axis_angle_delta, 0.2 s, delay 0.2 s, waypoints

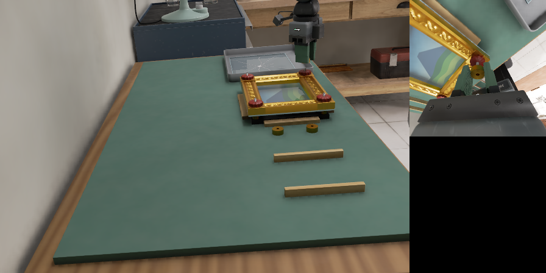R 468 -72 111, 0 0 -100, -39 -92 0, 25. Base. Camera 359 1165 448, 30 -86 -42, -95 -29 -8

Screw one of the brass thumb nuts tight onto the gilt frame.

position: 0.0 0.1 -1.8; rotation: -0.19 -0.55 -0.82 0.2; gripper: 0.0
base: 0.0 0.0 0.0
